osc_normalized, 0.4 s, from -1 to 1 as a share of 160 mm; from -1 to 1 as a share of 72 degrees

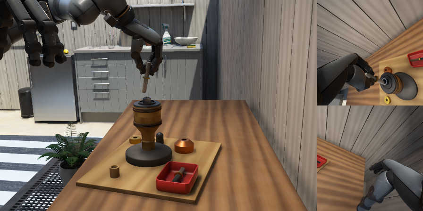R 506 10 351, 0 0 -100, 100 0 0, 96, tips 17 -13 122, 29 106 123, 6 107 125, -18 107 121. L 468 435 266, -18 19 -96, -75 -67 1, 1, tips 16 -38 122, 25 -59 125, 6 -51 123, -13 -52 121. Base. Camera 914 -341 398, -45 85 -25, 89 46 -2

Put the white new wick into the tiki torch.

[0.000, 0.000, 0.000, 0.000, 0.000, 0.000, -1.00, 0.000, 0.000, 0.000, 0.000, 0.000, 0.000, 0.000, 0.000, 0.000, 0.000, 0.000, 0.000, -0.020, 0.005, -0.009, 0.029, -0.084, 0.000, 1.00, 0.000, 0.000, 0.000, 0.000, 0.000, 0.000, 0.000, 0.000, 0.000, 0.000, 0.000, 0.000, 0.000, 0.000, 0.000]
